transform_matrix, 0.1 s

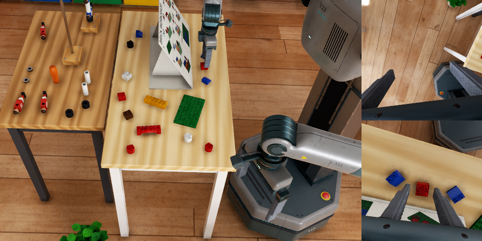R 308 -433 45, 0 0 -100, 34 94 0, 54. L 635 369 403, 0 0 -100, 0 -100 0, 128. Base. Camera 1077 725 1365, -31 -53 -79, -89 44 5
right matrix: -0.941 0.339 0.001 0.308 0.339 0.941 0.001 -0.433 0.000 0.002 -1.000 0.045; gripper: 0.054
left matrix: 1.000 0.000 -0.003 0.635 0.000 -1.000 0.000 0.369 -0.003 0.000 -1.000 0.403; gripper: 0.128
base: 0.000 0.000 0.000

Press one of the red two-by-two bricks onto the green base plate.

right matrix: -0.941 0.339 0.001 0.309 0.339 0.941 0.002 -0.433 0.000 0.002 -1.000 0.042
left matrix: 1.000 0.000 -0.003 0.634 0.000 -1.000 -0.001 0.369 -0.003 0.001 -1.000 0.404
base: 0.000 0.000 0.001
